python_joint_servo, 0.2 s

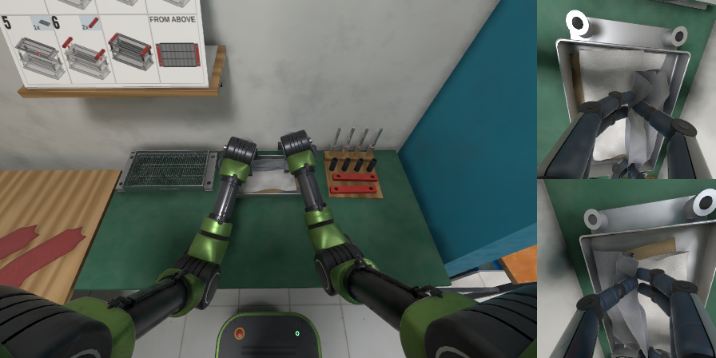R joints -16 23 87 -13 -64 -163, 678 -79 856, 13 0 -99, -99 0 -13, 0, tips 0 5 142, 12 20 146, -12 21 146. L joints -17 19 94 -14 -67 -163, 646 77 861, 13 0 -99, 99 0 13, 0, tips 0 16 143, 12 4 144, -12 -2 142. Torso joints 578. Base. Head 0 55. Camera 107 0 1573, 57 0 -82, 0 -100 0
right.servo_j([-0.281, 0.397, 1.519, -0.235, -1.112, -2.843])
right.gripper.move(0.000)
right.move_thumb(0.000, 0.005, 0.142)
right.move_index(0.012, 0.020, 0.146)
right.move_middle(-0.012, 0.021, 0.146)
left.servo_j([-0.303, 0.324, 1.646, -0.245, -1.171, -2.841])
left.gripper.move(0.000)
left.move_thumb(0.000, 0.016, 0.143)
left.move_index(0.012, 0.004, 0.144)
left.move_middle(-0.012, -0.002, 0.142)
torso.move(0.578)
base.move(0.000, 0.000, 0.000)
head.move(-0.001, 0.959)

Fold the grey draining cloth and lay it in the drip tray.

right.servo_j([-0.284, 0.381, 1.531, -0.232, -1.127, -2.841])
right.move_thumb(0.000, 0.020, 0.132)
right.move_index(0.012, 0.004, 0.140)
right.move_middle(-0.012, 0.007, 0.141)
left.servo_j([-0.304, 0.300, 1.663, -0.236, -1.176, -2.836])
left.move_thumb(0.000, 0.000, 0.135)
left.move_index(0.012, 0.017, 0.138)
left.move_middle(-0.012, 0.004, 0.139)
